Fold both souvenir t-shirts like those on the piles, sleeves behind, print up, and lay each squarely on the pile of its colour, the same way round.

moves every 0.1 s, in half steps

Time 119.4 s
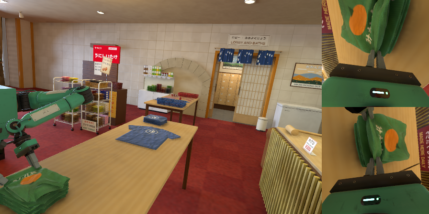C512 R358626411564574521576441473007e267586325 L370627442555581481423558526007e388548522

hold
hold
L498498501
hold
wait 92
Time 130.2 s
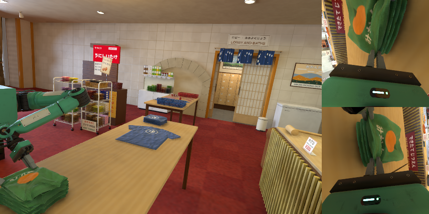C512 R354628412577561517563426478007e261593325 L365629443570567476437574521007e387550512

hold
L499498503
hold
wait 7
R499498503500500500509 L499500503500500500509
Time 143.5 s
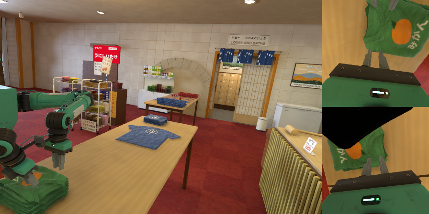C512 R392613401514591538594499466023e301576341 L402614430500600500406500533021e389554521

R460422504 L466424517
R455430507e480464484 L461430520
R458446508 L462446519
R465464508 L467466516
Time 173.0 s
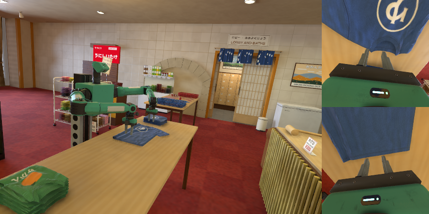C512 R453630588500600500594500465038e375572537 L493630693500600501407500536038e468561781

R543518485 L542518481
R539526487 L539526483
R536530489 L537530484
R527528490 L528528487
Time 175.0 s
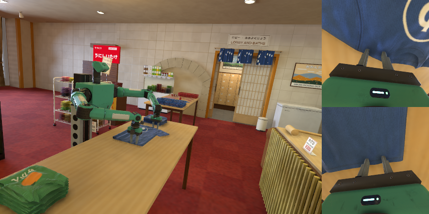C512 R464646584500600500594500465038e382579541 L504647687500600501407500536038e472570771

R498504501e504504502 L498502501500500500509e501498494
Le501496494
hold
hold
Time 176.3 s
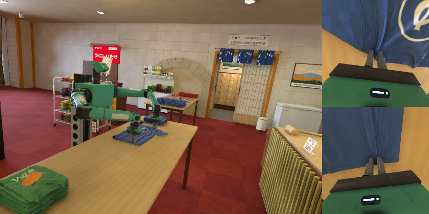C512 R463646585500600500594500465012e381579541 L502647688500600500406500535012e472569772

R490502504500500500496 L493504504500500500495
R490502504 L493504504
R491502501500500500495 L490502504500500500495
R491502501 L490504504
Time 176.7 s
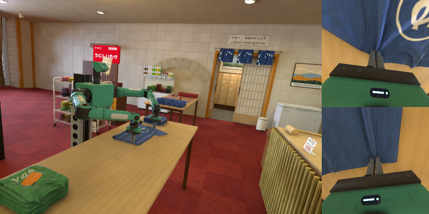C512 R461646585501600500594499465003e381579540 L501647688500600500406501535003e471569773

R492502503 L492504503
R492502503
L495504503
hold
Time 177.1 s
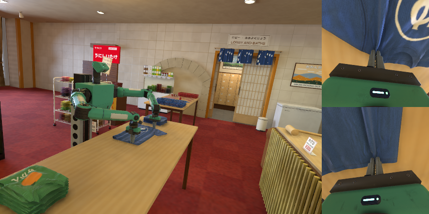C512 R461646585501600500594499465003e380579540 L501647689501600500407501536003e471569773

hold
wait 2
R496494500 L495494503
R491486501 L492486505
R488472503 L490472506
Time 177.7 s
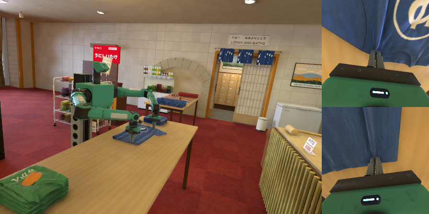C512 R460644585500600500594500465003e379579540 L500645689500600500406500535003e471569774

R485460502 L486460509
R482452505 L483452511
R477448505 L480448510
R476448508 L477448512e495474510
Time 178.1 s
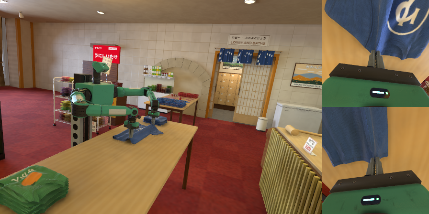C512 R456634586501600500594499465003e377575538 L496635691500600500407501536003e470565778

R475448509 L474448512e493470511
R471448511 L471450511
R468452513 L470450512
R468452513 L468450513
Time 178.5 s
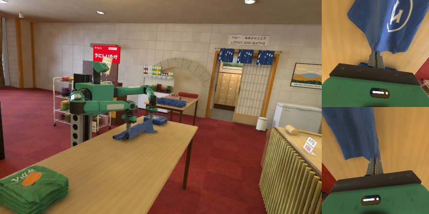C512 R450624589501600500594499465003e373570536 L490625693500600500406501535003e467559782

R465454512e488474496 L466454514
R465456512 L466458514
R464460514 L464460514
R462462515 L462462515
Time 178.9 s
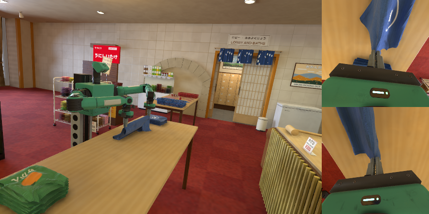C512 R442615591501600500594499465003e369566535 L483616696500600500407501536003e465555786

R462464515 L460464516
R459466517 L459466517
R456468516 L457468518e488480515
R454468517 L455468519e487482517
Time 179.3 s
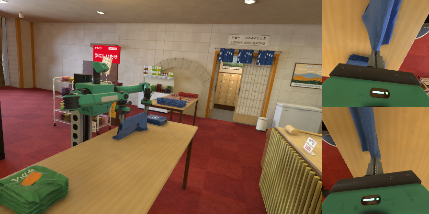C512 R434608595501600500594499465003e365563533 L474609699501600500407501535003e462552790

R452468518 L452470518e488486515
R454474517 L454476517
R460478516 L460480516
R470484512 L468484513
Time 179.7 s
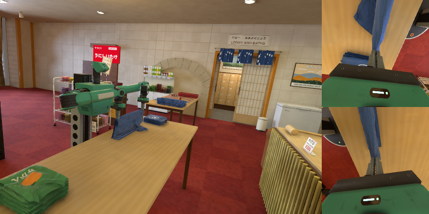C512 R425603598501600500594499465003e361561532 L465604703500600500407501535003e459550795

R476490508 L478488509
L489494505
hold
R498498501
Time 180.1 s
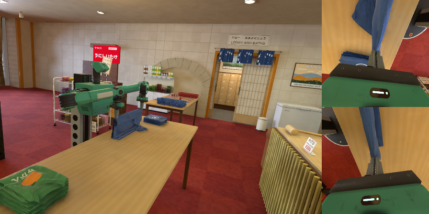C512 R423602599501600500594499465003e360560532 L463603703500600500407500535003e459549796

hold
hold
L497498502
hold
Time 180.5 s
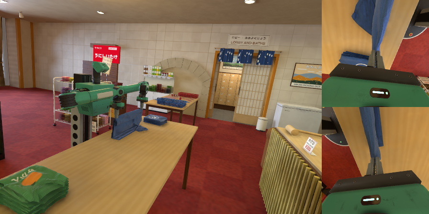C512 R423602599501600500594499465003e360560532 L463603703500600500407500536003e459549796

hold
hold
hold
hold
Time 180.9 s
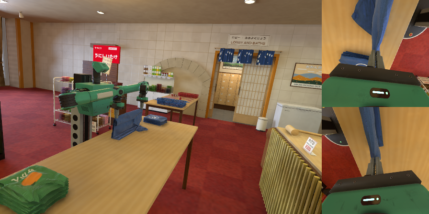C512 R423602599501600500594499465003e360560532 L463603703500600500407500536003e459549796

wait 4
R500500500 L500500500
R503502498502500503500 L504502500501500502500
R511504495502500506500 L511504495503500505500
R521510492504500510500 L521510492504500510500
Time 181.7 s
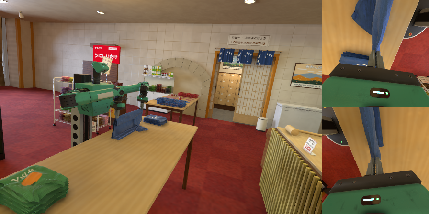C512 R424603598498600501594502465003e361561532 L464604703498600501407498536003e459550795

R529516489505500511500 L529516489505500511500
R530520488504502514500 L530520488506500513500
R530522488504502514500 L530522488506500513500
R529526489505500511500 L529524489505500511500
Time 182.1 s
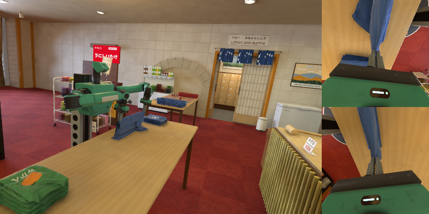C512 R431607596488599505593513465003e367563534 L471608700488599504407488535003e463552789

R525528491503500508500 L527528490504500510500
R522532491503500508500e524510508 L524530492503500508500e513510475
R522534491503500508500 L522534493504498507500
R521534492503500508500 L521534492504500507500
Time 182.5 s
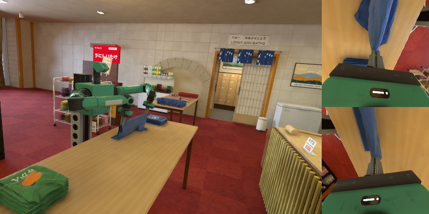C512 R437614594482598507592520465003e372566536 L477615698482598507408480535003e466555784

R521536492503500508500 L521536492503500508500
R522534491503500508500 L522536491503500508500
R522532491503500508500 L522534491503500508500
R525530491503500508500 L525530491503500508500
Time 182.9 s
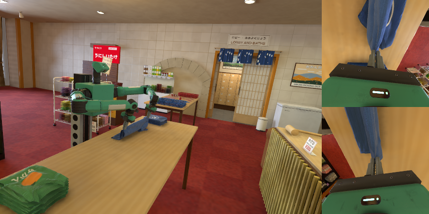C512 R442622592475596509590526466003e376570538 L482623696476597509410474534003e469559779

R529528489503500508500 L527526490503500508500
R530526488503500508500 L530524488504500507500
R530524488503500508500 L532524487505500508500e514512455
R532522487503500508500 L532522487504500510500e513512456
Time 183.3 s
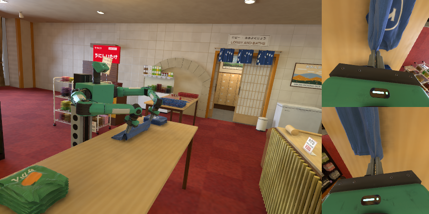C512 R449628589469594512588533467003e383573541 L489629694469594512412467533003e471563772

R532522487503500508500 L532522487503500508500e510516460
R530524488503500508500 L531524490502500506500e510518460
R531524490502500506500 L531524490503500505500
R530526488502500503500 L530526488502500503500
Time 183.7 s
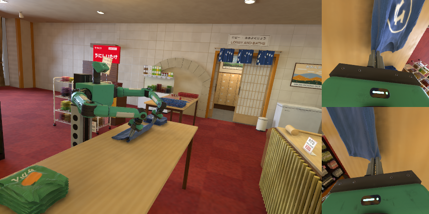C512 R456634586464592514586539467003e389576546 L497634691464592514414461533003e474566764

R529528489502500503500 L528528487502500503500
R522528491 L522530491502500503500
R517528494499500503500 L517528494
R510522496 L511524498501500502500
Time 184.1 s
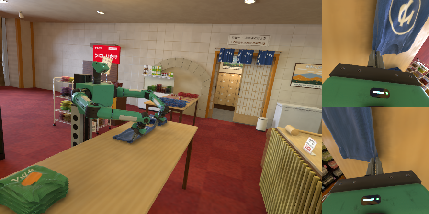C512 R462640584461591515585541468003e394579550 L502641689462591515415459532003e475570757

R506516498501500502500 L506516498
R502508499
hold
hold
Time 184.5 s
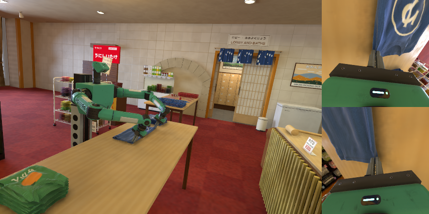C512 R463643584461591515585542468003e395580551 L503643688461591515415458532003e475572756

L498498501
hold
hold
R499500503 L496500500
R498502504500500500510 L494504499500500500510
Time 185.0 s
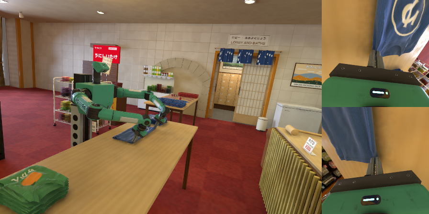C512 R463643584461591515585542468006e395580551 L503644688461591515415458532005e475572756

R498502504500500500509 L496502498500500500509
L497500499
hold
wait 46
R498498501500500500512 L498498501500500500512
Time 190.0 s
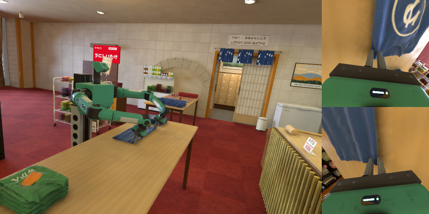C512 R463643584461591515585542468012e395581551 L503644688461591515415458532012e475572755

L498496501
R498496501
L498496501
L498496501
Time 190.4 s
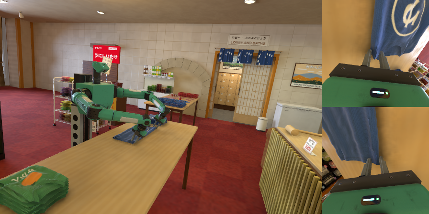C512 R463643584461591516585542468024e396580551 L503644688461591515415458532024e475572755

hold
hold
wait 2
R500494500498500497500 L503494501499500498500
R503488498496500493503 L507488503497500495503
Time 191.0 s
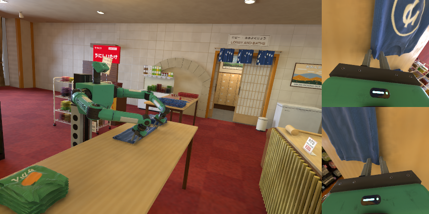C512 R463643584461591515585541468024e395580551 L503644688461591515415458532024e475572755

R507478496495500489500 L509478504495500489500
R507472496496500486500 L511472503495500484503
R507470496495502484500 L507468500494496483500e498474515
R505468497492506484504e488474489 L500464500494492483500
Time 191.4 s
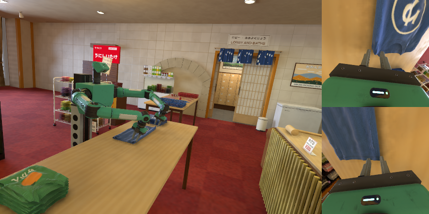C512 R465638583471595512588532466027e393577548 L506638688471595511411469533028e474568760

R507460503492514484500e489474490 L491458496495486482500
R508454509491524482500e489476490 L482454495495478482505
R508458516491526482500 L473456491495474482500
R508464521490526485503 L466464488495472482500
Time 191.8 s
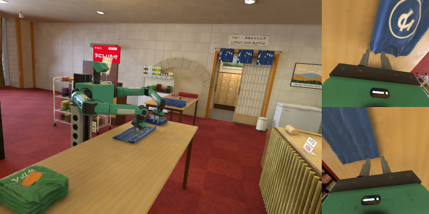C512 R467629585485598509586518451031e389571545 L502630687483598505404483520033e472561767

R511474521493528488500 L464474485496472486500
R510490524495532492500 L464486485499470491500
R510496527495534496500 L462494484501468494500
R510496531496534498500 L456498483502466496503
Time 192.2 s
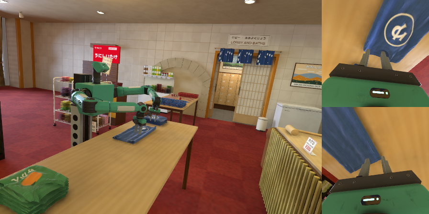C512 R469626590493600506573510432034e390569546 L495626683491600501400491497033e471558770

R511496536496532498500 L453498482501466497500
R510496539496532498503 L449496480501466497504
R509496541496534498500 L444496479501466497500
R511498543497534499500 L443498477501466497500e503488482
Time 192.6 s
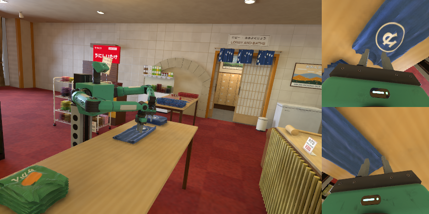C512 R472626598496600505553507416037e394569549 L484626679493600500404493472037e471556769

R512498545497534499500 L442498475501466497500e502482477
R513498546496534498500 L442498475502466496500e504490476
R511498547496534498500 L441498474502466496500e505492471
R512498549496534498503 L440498472501466497503e505490466
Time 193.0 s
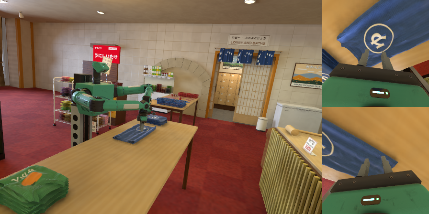C512 R475626608498600503530504405037e399568554 L472626673496600500414497448037e472553764

R512498549496534498500 L441498471501466497500
R511498547497534499500 L444498471501466497500
R512496545497534499500 L448498469501466497500
R512498545496534498500 L449498468501466497500
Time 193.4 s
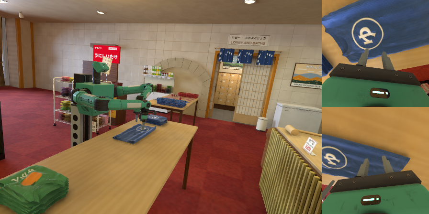C512 R478625618499600501505501400040e406567560 L460626667499600500430499428040e473551756

R509498544498532497500 L452500469501468497500
R509502541499530498500 L455502469501470497500e501490452
R509512541500526500500 L459512469499474498500e500496451
R509524541500524500500 L463524467500476500500
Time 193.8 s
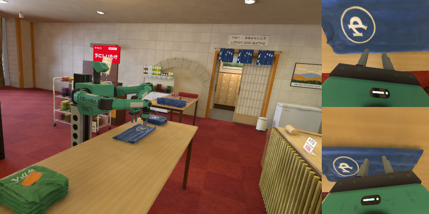C512 R480627627500600500482500402040e411568566 L451627659501600500448500415040e473548745

R510534539499522498500 L464536466500476500500
R509540537500522500500 L464540466500478500500
R505534530500518500500 L471534473498484501500
R501522521500512500500 L481522481498488501500
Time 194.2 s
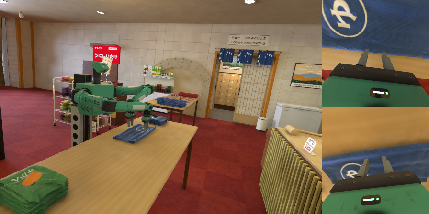C512 R483635635500600500467500406040e415572572 L444635652500600500462500408040e473553735

R500508512 L489510490
hold
R498498501
hold
R498500501 L498500501
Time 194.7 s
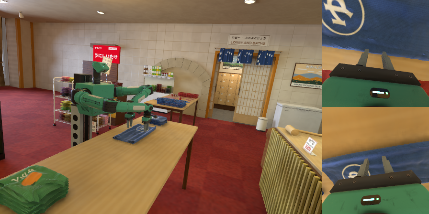C512 R483636636500600500465500406040e416573573 L443637651500600500464500407040e473554733

R502508499 L498510504
R503518498 L494520506
R504522500 L493524507
R504520500 L494522506
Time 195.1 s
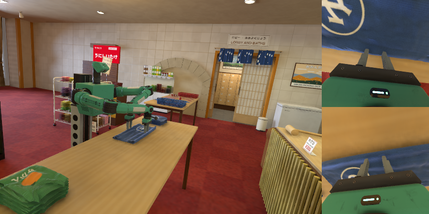C512 R484640636500600500465500406040e416575574 L442641652500600500464500407040e474556733

R502518499499500498500 L495520503
R498516501 L497518502e499508491
R498516501 L498516501
R498514501 L500514500
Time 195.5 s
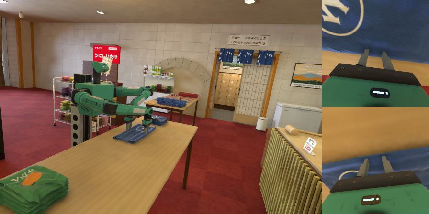C512 R484644636500600500465500406040e416576574 L442645652500600500464500407040e474557732

R498512501 L498514501
R498510501 L498510501
R497508499 L498506501
hold
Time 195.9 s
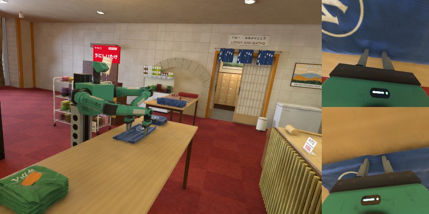C512 R484646636501600500465500406040e416578574 L442646652500600500464500407040e474559732

hold
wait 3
R498502501500500500494 L498504501502500499494
hold
L500506500
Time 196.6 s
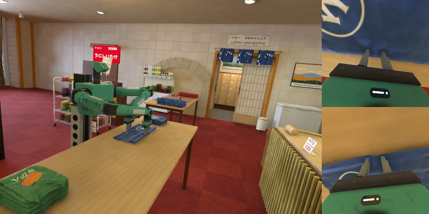C512 R484646636501600500465500406034e416578574 L442646652500600500464500407035e474559732

hold
R499502498500500500495 L498506501500498500494
hold
L499506503500500500500
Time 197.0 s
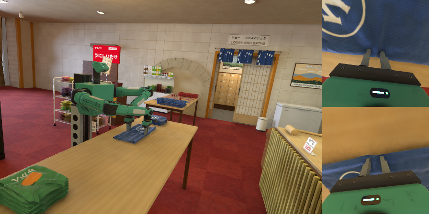C512 R484646636501600500465500406029e416578574 L442646652500600500465500406029e474559732

hold
R500502500500502500493 L498506501500500500494
hold
R498500501500500500500
hold
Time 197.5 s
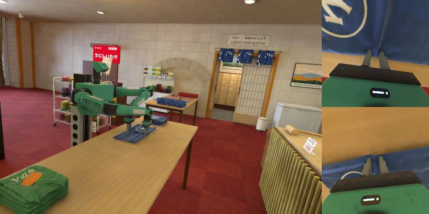C512 R484646636500600500464500407023e416578574 L442646652500600500465500406023e474559732

R499502498500500500494 L499506503502500499493
hold
hold
hold
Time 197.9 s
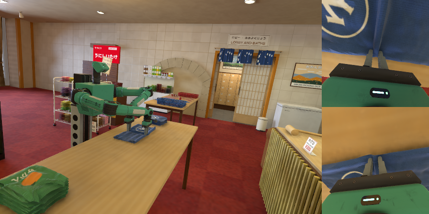C512 R484646636500600500465500406017e416578574 L442646652501600500465500406017e474559732

R498502501500500500493 L498506501500500500493
hold
hold
hold
R499502498500500500495 L499506503500500500495
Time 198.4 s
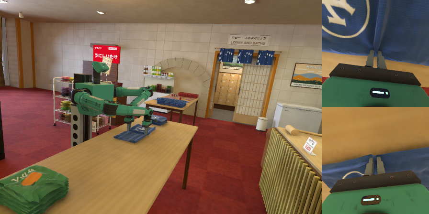C512 R484646636500600500465500406004e416578574 L442646652500600500464500407005e474559732

R499502498500500500495 L499506503500500500495
hold
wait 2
L499506503502500499490
hold
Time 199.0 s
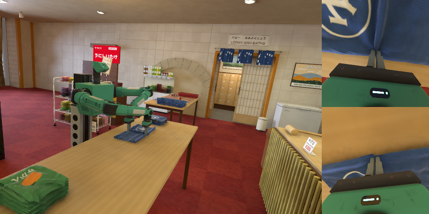C512 R484646636500600500465500406004e416578574 L442646652501600500464500407005e474559732

hold
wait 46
R500494500 L499498503
R500486500 L499490503
R498474501 L498478501
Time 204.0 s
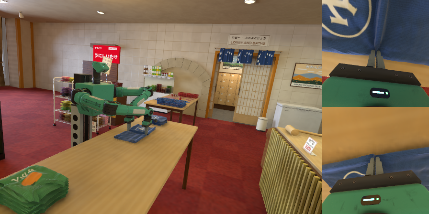C512 R485645636500600500465500406004e416577574 L442646652501600500464500407005e474558732

R496464500 L498464501
R496454500e504472502 L497454502
R498448501 L497450502
R500442500 L497442499
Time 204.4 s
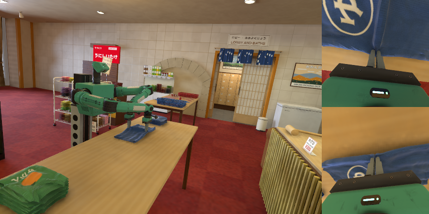C512 R484636636500600500465500406004e416572573 L442637652501600500464500407005e473553734

R500436500 L500436500e494466509
R500432500 L500434500e493462511
R498432501 L498434501e493466511
R499432498 L500432500e493468511
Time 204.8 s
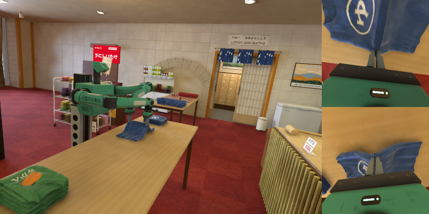C512 R484622636501600500465500406004e416565573 L442623652501600500464500407005e472545736

R501432497 L502432499501500502500e492470510
R503432498 L501434497e492472505
R502434499 L501434497e493474507
R503432498 L502434499e492472510
